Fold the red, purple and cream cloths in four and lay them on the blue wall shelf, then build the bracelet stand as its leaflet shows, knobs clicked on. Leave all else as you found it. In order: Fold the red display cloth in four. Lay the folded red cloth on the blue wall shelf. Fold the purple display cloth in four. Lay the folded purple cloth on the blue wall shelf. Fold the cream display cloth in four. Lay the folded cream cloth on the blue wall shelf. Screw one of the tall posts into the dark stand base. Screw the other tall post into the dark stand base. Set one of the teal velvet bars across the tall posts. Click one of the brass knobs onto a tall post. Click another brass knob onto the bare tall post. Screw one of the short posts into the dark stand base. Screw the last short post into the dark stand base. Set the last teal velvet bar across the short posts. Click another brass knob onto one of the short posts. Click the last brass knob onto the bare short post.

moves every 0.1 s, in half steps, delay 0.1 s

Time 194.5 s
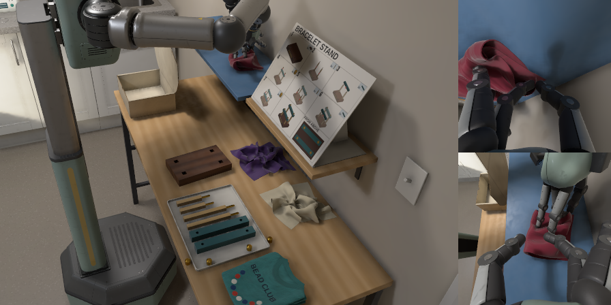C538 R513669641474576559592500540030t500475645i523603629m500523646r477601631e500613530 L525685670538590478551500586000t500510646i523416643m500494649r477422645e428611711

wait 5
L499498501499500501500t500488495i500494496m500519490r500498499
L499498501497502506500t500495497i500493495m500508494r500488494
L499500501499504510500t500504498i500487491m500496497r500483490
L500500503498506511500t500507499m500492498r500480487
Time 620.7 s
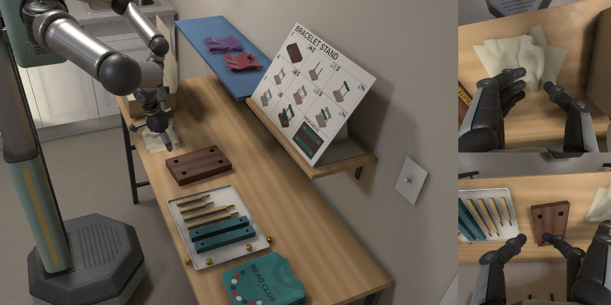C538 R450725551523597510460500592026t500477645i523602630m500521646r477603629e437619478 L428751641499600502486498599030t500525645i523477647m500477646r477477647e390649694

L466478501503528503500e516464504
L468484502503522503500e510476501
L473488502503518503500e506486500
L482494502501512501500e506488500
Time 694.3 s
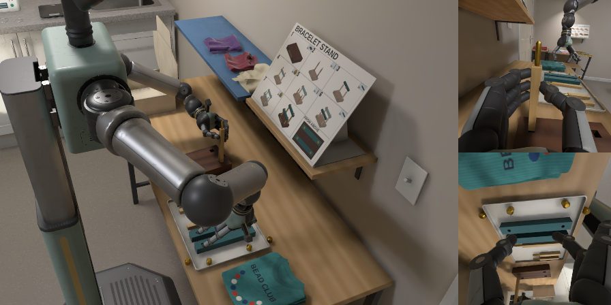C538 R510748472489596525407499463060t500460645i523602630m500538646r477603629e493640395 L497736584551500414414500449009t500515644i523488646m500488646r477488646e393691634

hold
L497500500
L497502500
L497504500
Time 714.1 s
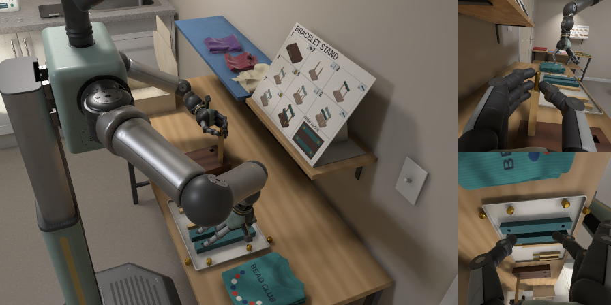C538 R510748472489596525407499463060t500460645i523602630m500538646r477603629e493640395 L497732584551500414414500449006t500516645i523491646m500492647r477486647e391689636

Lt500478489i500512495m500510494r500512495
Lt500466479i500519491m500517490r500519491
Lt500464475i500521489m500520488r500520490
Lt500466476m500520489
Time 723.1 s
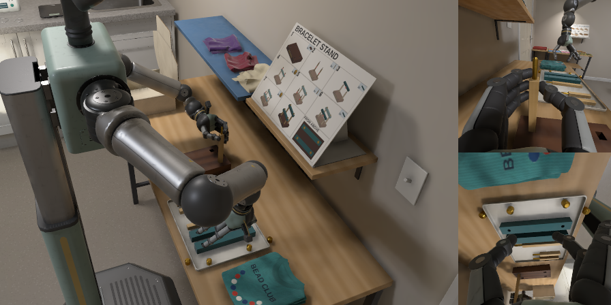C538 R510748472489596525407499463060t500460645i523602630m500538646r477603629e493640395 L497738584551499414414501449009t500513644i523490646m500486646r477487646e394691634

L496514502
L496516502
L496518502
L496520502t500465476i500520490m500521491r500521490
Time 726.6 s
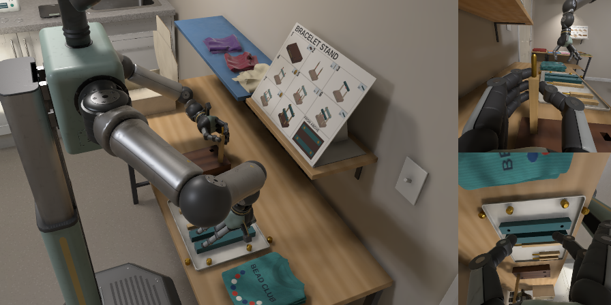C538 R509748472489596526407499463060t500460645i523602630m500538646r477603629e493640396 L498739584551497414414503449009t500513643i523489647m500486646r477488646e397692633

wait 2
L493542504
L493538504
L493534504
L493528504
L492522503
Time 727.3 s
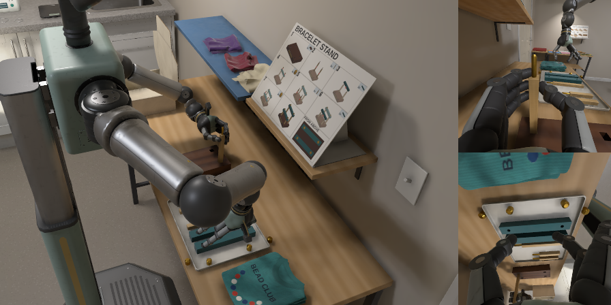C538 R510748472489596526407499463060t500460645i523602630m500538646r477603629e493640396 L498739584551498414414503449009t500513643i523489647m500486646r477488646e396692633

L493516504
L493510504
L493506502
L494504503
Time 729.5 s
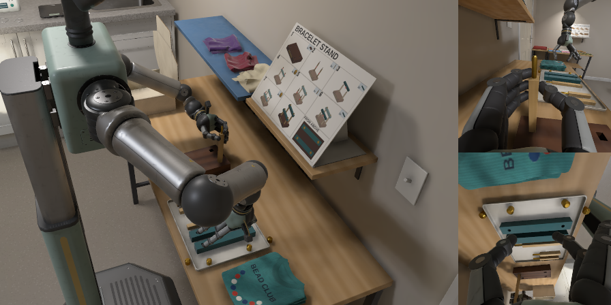C538 R510748472489596525407499463060t500460645i523602630m500538646r477603629e493640395 L497738584551500414414501449009t500513643i523490646m500486646r477487646e393691634

L497504500t500477488i500513494m500514494r500514494
Lt500482492i500510496m500511496r500511495
L497504500t500486494i500508497m500509497r500509496
Lt500488495i500507497m500508497
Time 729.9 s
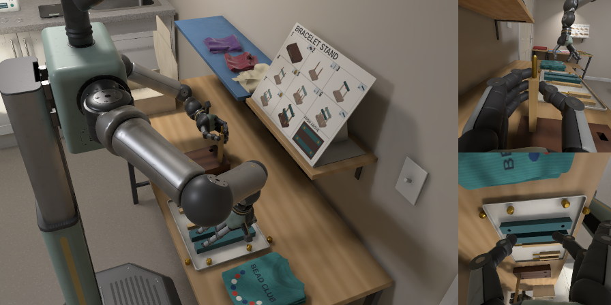C538 R510748472489596525407499463060t500460645i523602630m500538646r477603629e493640395 L497738584551500414414501449010t500513644i523489647m500486646r477487647e393692634

Lt500489496i500506498m500507498r500508498
Lt500490496i500505498m500506498r500507498
Lt500490496
Lt500491497r500506498
Li500505498m500505498
Li500504498
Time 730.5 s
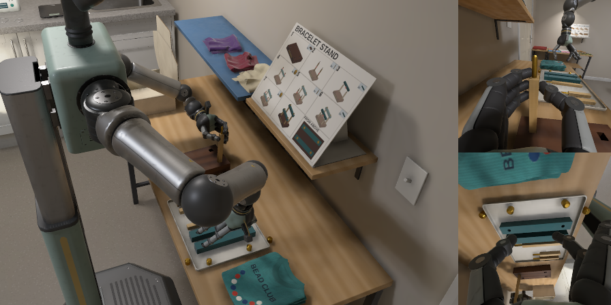C538 R510748472489596525407499463060t500460645i523602630m500538646r477603629e493640395 L497738584551500414414501449011t500514644i523489647m500485647r477487647e394692634

Lt500491497
hold
Lt500492497
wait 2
L499500499
L499498499
L497496500
L497494500
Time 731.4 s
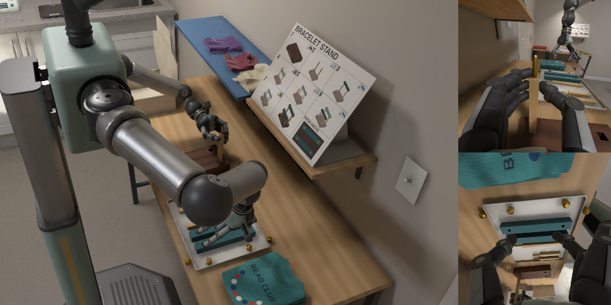C538 R510748472489596525407499463060t500460645i523602630m500538646r477603629e493640395 L497738584551500414414501449012t500514645i523489647m500485647r477486647e393692634

hold
L499494499
L499494499
hold
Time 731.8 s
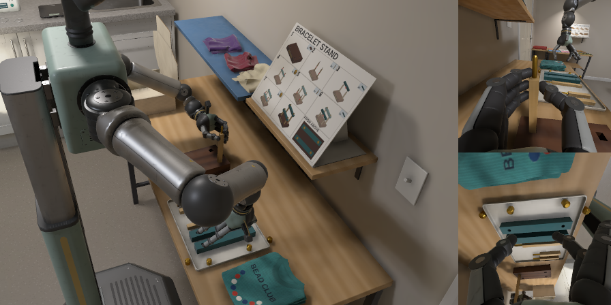C538 R510748472489596525407499463060t500460645i523602630m500538646r477603629e493640395 L497738584551500414414501449012t500514645i523489647m500485647r477486647e393691634

hold
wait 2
L497496500
L497494500
L497494500
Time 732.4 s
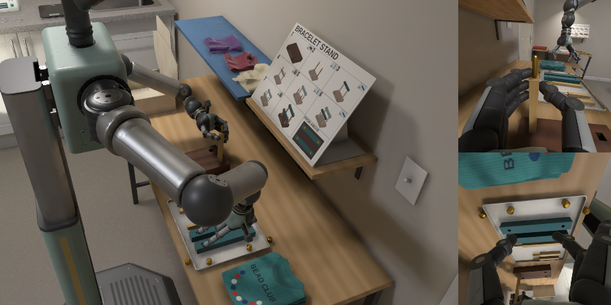C538 R510748472489596525407499463060t500460645i523602630m500538646r477603629e493640395 L497737584551500414414501449012t500514645i523489647m500485647r477486647e393691634

L499494499
L499492499
hold
L497496500
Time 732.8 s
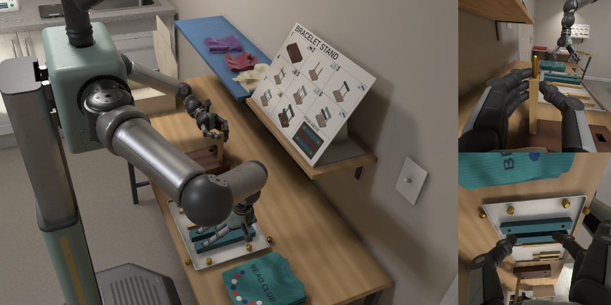C538 R510748472489596525407499463060t500460645i523602630m500538646r477603629e493640395 L497736584551500414414501449012t500514645i523489647m500485647r477486647e392691634

Lt500494497i500502499m500503499r500504498
Lt500493497r500505498
Lt500492497i500503499m500504499
Lt500491497i500504499r500506498
Lm500505499
hold
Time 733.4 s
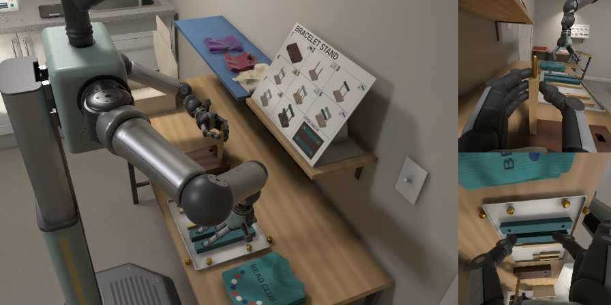C538 R510748472489596525407499463060t500460645i523602630m500538646r477603629e493640395 L497736584551500414414501449012t500514644i523488647m500485647r477486647e392691634

L497500500t500493497m500504499
L497504500t500494498i500503499r500505498
L499506499
L499506499
L497508500t500493497
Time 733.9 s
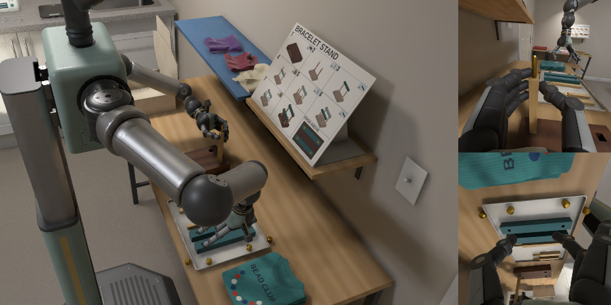C538 R510748472489596525407499463060t500460645i523602630m500538646r477603629e493640395 L497737584551500414414501449012t500514645i523488647m500485647r477486647e393691634

L499510501t500492497i500504499r500506498
L499508501t500491496m500505498
L499506501
L499506501
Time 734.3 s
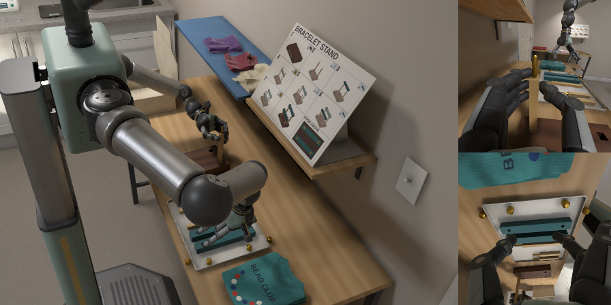C538 R510748472489596525407499463060t500460645i523602630m500538646r477603629e493640395 L497738584551499414414501449012t500514645i523488647m500485647r477486647e394692634

Lm500504499
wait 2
Lt500495498i500502499m500502499r500503499
Lt500501500i500501500m500500499r500501500
Li500499500m500499500r500499500
hold
Lt500500499i500498500m500498501r500498500
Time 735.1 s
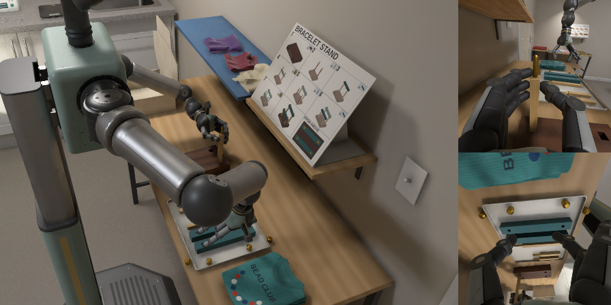C538 R510748472489596525407499463060t500460645i523602630m500538646r477603629e493640395 L497739584551500414414501449015t500517645i523487648m500485647r477486647e394692634

Lm500498500r500498500
Lt500504500i500495500m500495500r500495500
Lt500508500i500489499m500494500r500493500
Lt500509500i500491499m500496500
Lt500504500i500495499
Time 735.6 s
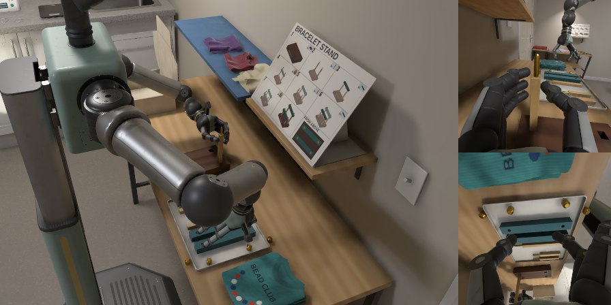C538 R510748472489596525407499463060t500460645i523602630m500538646r477603629e493640395 L497739584551500414414500449023t500520645i523482647m500480647r477481647e394692634

Li500499500
Lt500499500
Li500501500
hold
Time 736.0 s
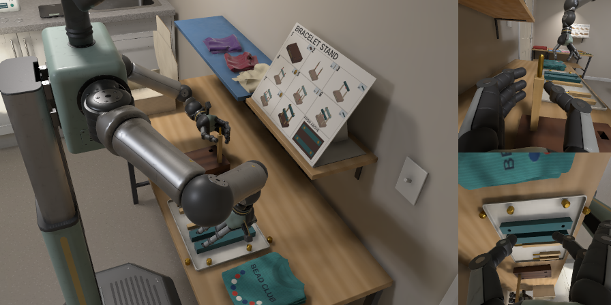C538 R510748472489596525407499463060t500460645i523602630m500538646r477603629e493640395 L497739584551500414414500449029t500525645i523477647m500478647r477478647e394692634

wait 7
L496498502
L495498506
L489496512
L486494517
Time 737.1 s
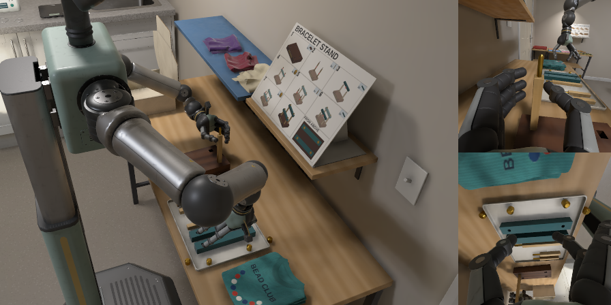C538 R510748472489596525407499463060t500460645i523602630m500538646r477603629e493640395 L497739585551500414414500449028t500524645i523478647m500478647r477478647e393692634

L482494522
L481492523
L481492523
L485494519
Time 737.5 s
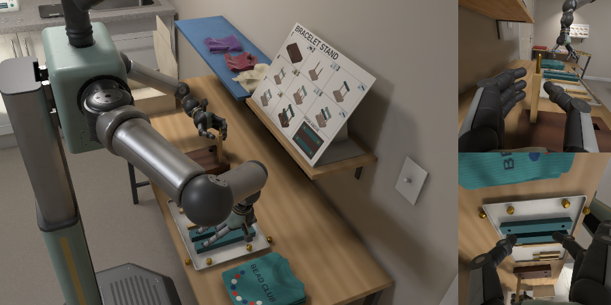C538 R510748472489596525407499463060t500460645i523602630m500538646r477603629e493640395 L494738589551500414414500449028t500524645i523478647m500478647r477478647e391690636

L489496512
L493496507
hold
hold
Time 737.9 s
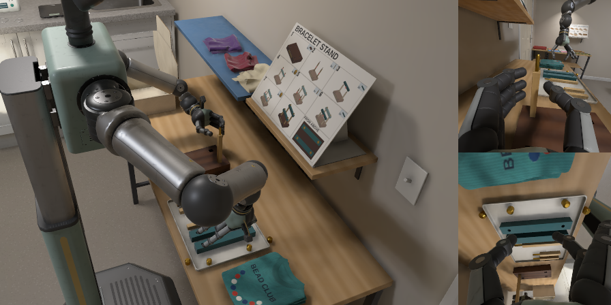C538 R510748472489596525407499463060t500460645i523602630m500538646r477603629e493640395 L491737592551500414414500449028t500524645i523478647m500478647r477478647e390688637

L497498500
hold
L496498499501502499500t500499500i500502500m500501500r500502500
L481494491508506488500t500498499m500502499r500502499e498484511
L464488483516510477500t500491497i500505498m500506498r500506498
L457486479520512470500t500500501i500501500m500501500r500501500
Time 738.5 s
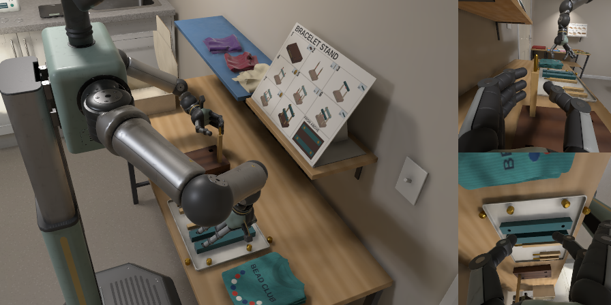C538 R510748472489596525407499463060t500460645i523602630m500538646r477603629e493640395 L490737592550500413413504450027t500524645i523479647m500479647r477479647e389687638

L460486479520514470500t500494499i500503499m500503499r500503499
L463486478520514470500t500502502i500498501m500498501r500498501
L465488478519516471500t500502501
L470490477519516471500
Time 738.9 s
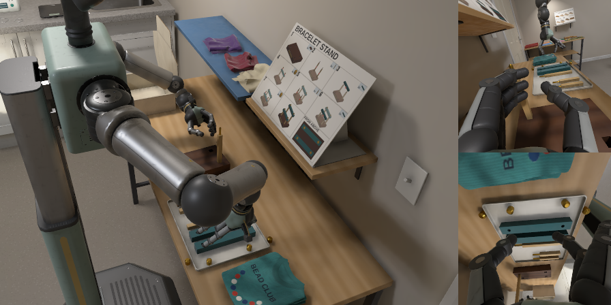C538 R510748472489596525407499463060t500460645i523602630m500538646r477603629e493640395 L481734587542504409413531462020t500519644i523481646m500482646r477482646e386681642

L474488478517516470500
L474490478517516470500m500499500
L477492481517518470500
L480492481516518471500
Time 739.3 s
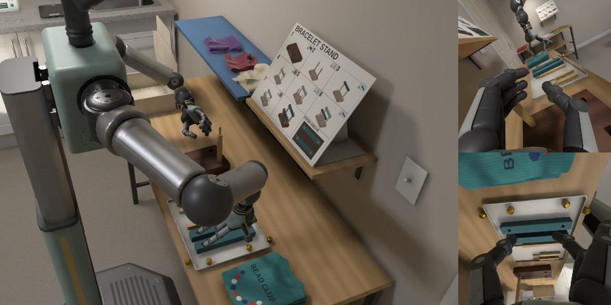C538 R510748472489596525407499463060t500460645i523602630m500538646r477603629e493640395 L475732582532508406419554477024t500522645i523480647m500480647r477480647e386676645

L482492481516518471500
L482494481515518470500
L485496481515518470500
L487496479515518470500
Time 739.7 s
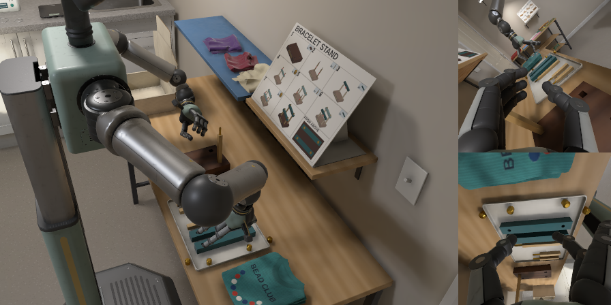C538 R510748472489596525407499463060t500460645i523602630m500538646r477603629e493640395 L471731578522514403432573495025t500522645i523480647m500480647r477480647e390672646

L489494479515520470500
L491494478515520470500
L491496478513520471500
L492496476513520471500
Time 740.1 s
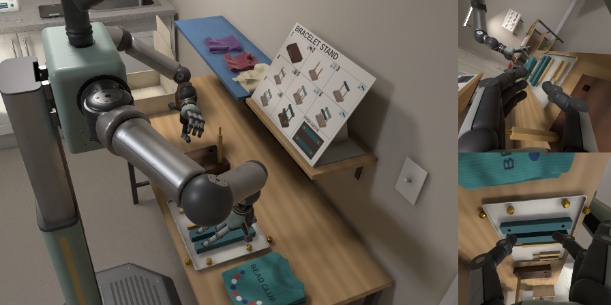C538 R510748472489596525407499463060t500460645i523602630m500538646r477603629e493640395 L469731574512521403450586512025t500522645i523480647m500480647r477480647e394669647

L494496475512520470500e531482502
L494494475512520470500e531482502
L496496475512522470500
L496496475512522470500
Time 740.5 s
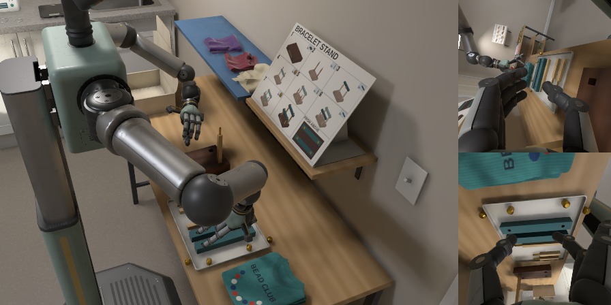C538 R510748472489596525407499463060t500460645i523602630m500538646r477603629e493640395 L468730568503528404473593526025t500522645i523480647m500480647r477480647e399665648

L501496476512522470500
L501496476510522471500
L502496477510522471500
L504498476510522471500
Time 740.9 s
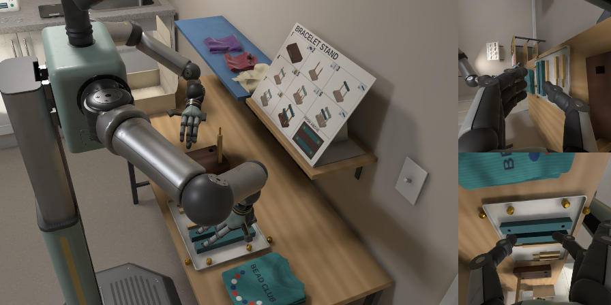C538 R510748472489596525407499463060t500460645i523602630m500538646r477603629e493640395 L468730563494536407499593536025t500522645i523480647m500480647r477480647e406663647

L505496477510524471500
L505498477509524473500
L508498477509524473500
L508498477509526473500
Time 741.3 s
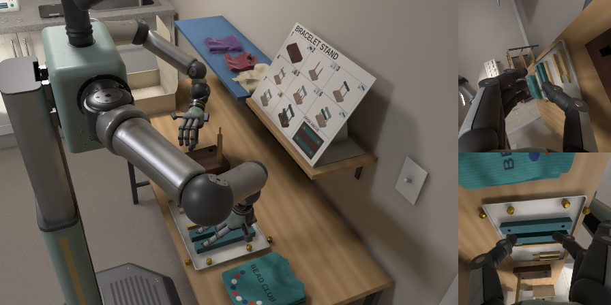C538 R510748472489596525407499463060t500460645i523602630m500538646r477603629e493640395 L469730558487545412526588541025t500522645i523480647m500480647r477480647e413660646

L508498480509524473500
L504498487507514484500
hold
L497500500500500500500
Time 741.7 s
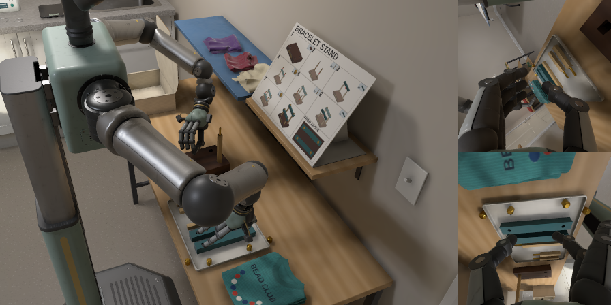C538 R510748472489596525407499463060t500460645i523602630m500538646r477603629e493640395 L471730554482553417547579540025t500522645i523480647m500480647r477480647e421658644

hold
L499498499500502497500
L501498490502510489500
L505500480506520479500
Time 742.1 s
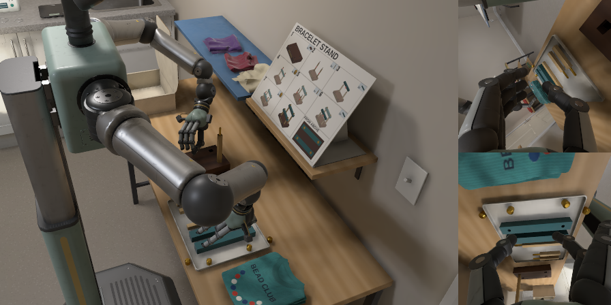C538 R510748472489596525407499463060t500460645i523602630m500538646r477603629e493640395 L471730554482553417547578540025t500522645i523480647m500480647r477480647e421658644

L509500476508526474500
L511500474508526474500
L508502474508526474500
L506502473509528473500
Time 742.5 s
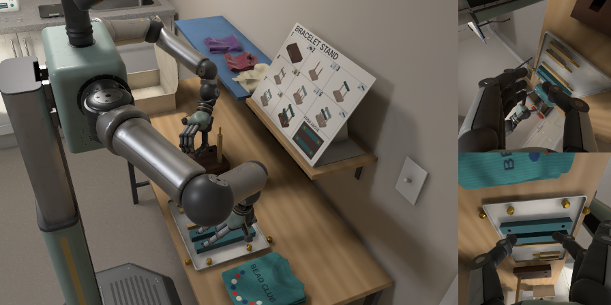C538 R510748472489596525407499463060t500460645i523602630m500538646r477603629e493640395 L474730549478561423566567534025t500522645i523480647m500480647r477480647e429656640

L508500474509528473500e547476476
L509502473509528476500
L509502473508528477500
L508502474508528477500
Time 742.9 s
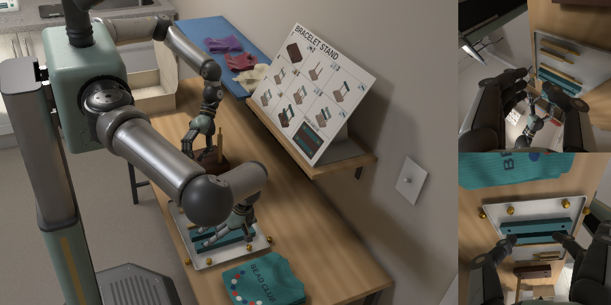C538 R510748472489596525407499463060t500460645i523602630m500538646r477603629e493640395 L476731544475570433584550522025t500522645i523480647m500480647r477480647e438651635

L509502476506528476500
L508504474508530477500
L508504474508530477500
L509506473508530477500
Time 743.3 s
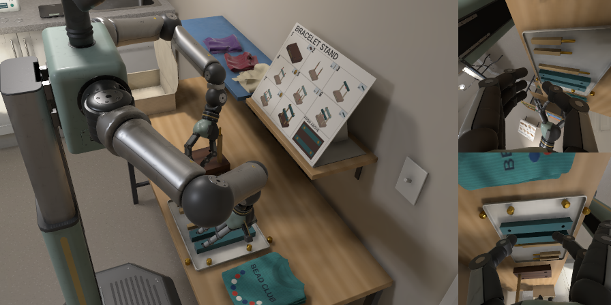C538 R510748472489596525407499463060t500460645i523602630m500538646r477603629e493640395 L478733538474578442594534504025t500522645i523480647m500480647r477480647e447648629

L509506473509530478500
L508508474509530478500
L508510474509530478500
L511512474508530480500
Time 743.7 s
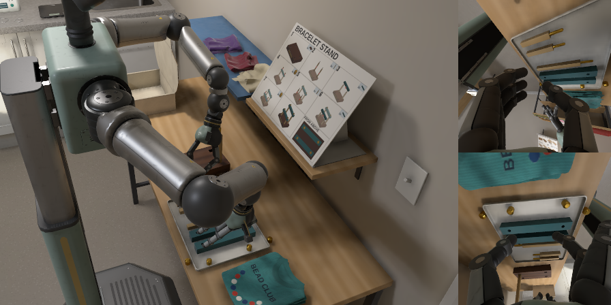C538 R510748472489596525407499463060t500460645i523602630m500538646r477603629e493640395 L481735533476585453597519484025t500522645i523480647m500480647r477480647e455644620

L511514474508532480500
L511516474509532481500
L512516473509532481500
L513520474509532481500
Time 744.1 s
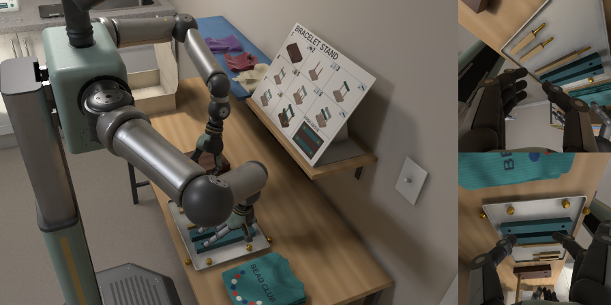C538 R510748472489596525407499463060t500460645i523602630m500538646r477603629e493640395 L484738527479591465592507462025t500522645i523480647m500480647r477480647e462641609

L512522476511532483500
L512524476511532483500e526488434
L513524474511532483500e526488431
L515524473511532483500
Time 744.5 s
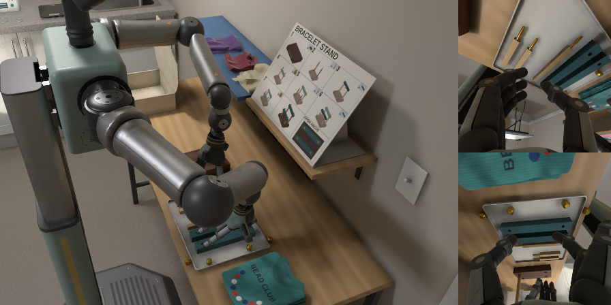C538 R510748472489596525407499463060t500460645i523602630m500538646r477603629e493640395 L487743521483596477580499441025t500522645i523480647m500480647r477480647e468639596

L515526473511532486500
L513526474511532486500
L513528474512532484500
L515528473514532485500e505514428
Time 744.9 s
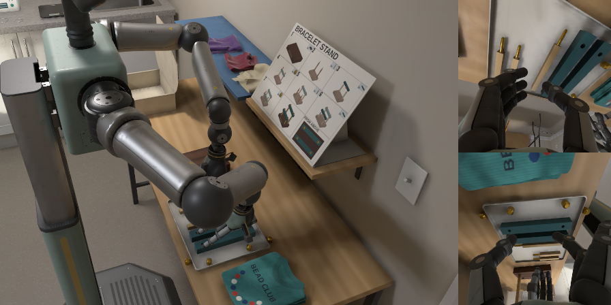C538 R510748472489596525407499463060t500460645i523602630m500538646r477603629e493640395 L491749516490599488563497423025t500522645i523480647m500480647r477480647e472638581

Re504496504 L515530473514534485500e502532436
L512530476512530487500e498542449
L505518486507518493500e499530469
Le498506490
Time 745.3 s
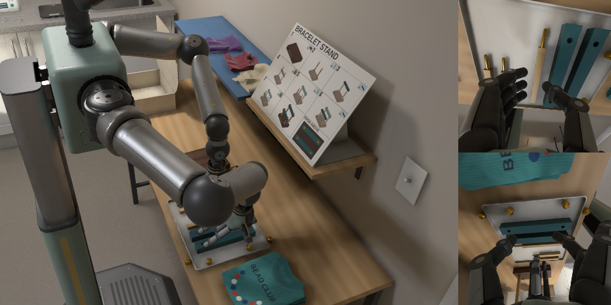C538 R510748472489596525407499463060t500460645i523602630m500538646r477603629e493640396 L495756510498600499543500410025t500522645i523480647m500480647r477480647e473644568

hold
hold
hold
hold
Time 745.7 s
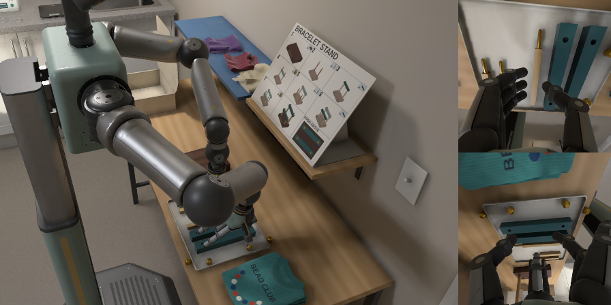C538 R510748472489596525407499463060t500460645i523602630m500538646r477603629e493640396 L496757510499600500540500408025t500522645i523480647m500480647r477480647e473644567

L499502499e499510499
L497504500e497516503
L497506503e497520503
L497510503501500499500e496522502
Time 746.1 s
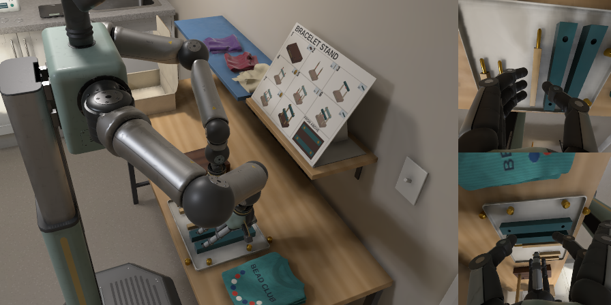C538 R510748472489596525407499463060t500460645i523602630m500538646r477603629e493640396 L496757509499600500540500408025t500522645i523480647m500480647r477480647e473646567

L497518500e494528500
L497520500e494528500
L497520500e494526497
L497522500e493528499
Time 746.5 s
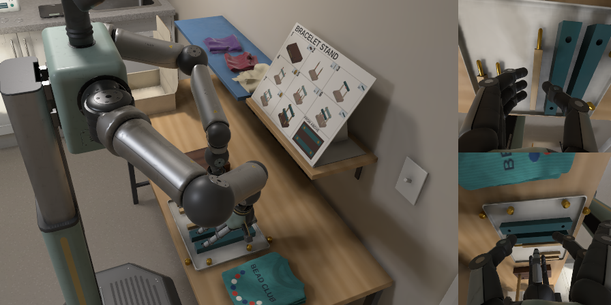C538 R510748472489596525407499463060t500460645i523602630m500538646r477603629e493640396 L496761510500600500540500408025t500522645i523480647m500480647r477480647e472651568

L497522500499502499500e494528497
L499522501e494526497
L499522501e494526495
L497522500e494528492
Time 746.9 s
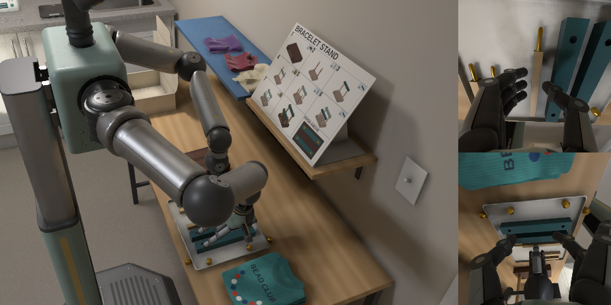C538 R510748472489596525407499463060t500460645i523602630m500538646r477603629e493640396 L496766509500600500539500408025t500522645i523480647m500480647r477480647e471657568

L497516500e493526496
L497512500e493522499
L496510502e494518497
L497506503e496514499
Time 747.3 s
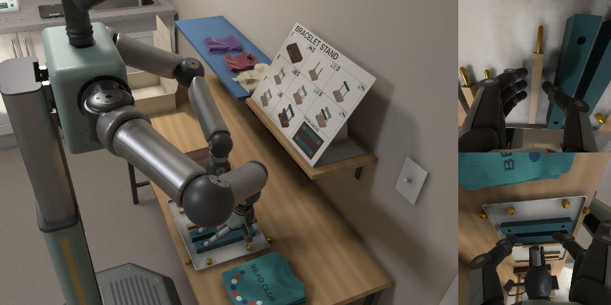C538 R510748472489596525407499463060t500460645i523602630m500538646r477603629e493640396 L496770509500600500539500408025t500522645i523480647m500480647r477480647e469662568

Le497510497
hold
Lr500499500
hold
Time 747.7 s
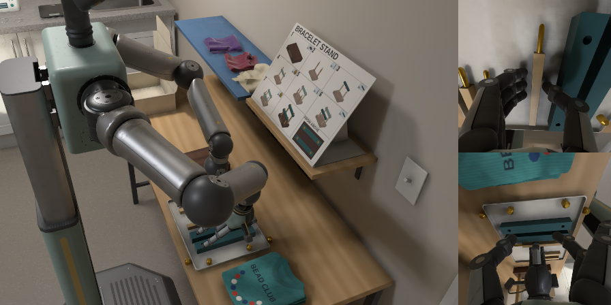C538 R510748472489596525407499463060t500460645i523602630m500538646r477603629e493640396 L495771509500600500539500408025t500522645i523480647m500480647r477480646e469664568

Lt500498500i500502500m500502500r500501500
Lt500495500i500505500m500505500r500504500
hold
Lt500495500i500505500m500505500r500505500
Lt500495500i500505500m500505500r500505500
Lt500495500i500505500m500505500r500505500
